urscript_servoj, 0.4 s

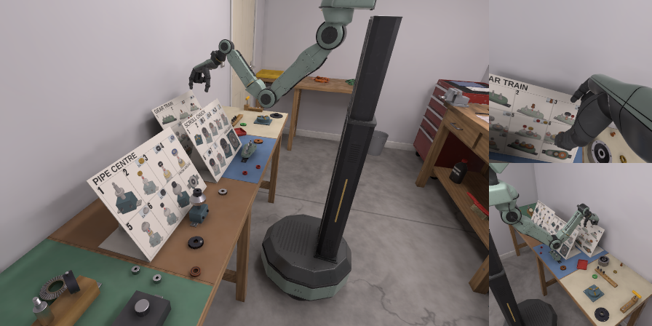R joints 5 35 103 13 -98 15, 737 24 308, 6 31 -95, 99 -13 2, 55, tips 20 5 149, 20 107 150, 8 52 90, -14 48 80. Torso joints 748. Base. Camera 23 1312 654, 28 -83 -49, -94 -33 3
servoj([0.0931, 0.6095, 1.8015, 0.2291, -1.7097, 0.2616])
rq_move(133)
set_thumb([0.020, 0.005, 0.149])
set_index([0.020, 0.107, 0.150])
set_middle([0.008, 0.052, 0.090])
set_ring([-0.014, 0.048, 0.080])
set_torso([0.748])
set_base([0.000, 0.000, 0.0000])

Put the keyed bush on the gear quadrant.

servoj([0.3209, 0.5595, 1.6861, 0.4435, -1.4553, 0.3811])
rq_move(185)
set_thumb([0.022, 0.022, 0.130])
set_index([0.022, 0.089, 0.130])
set_ring([-0.013, 0.049, 0.080])
set_base([0.000, 0.000, 0.0001])
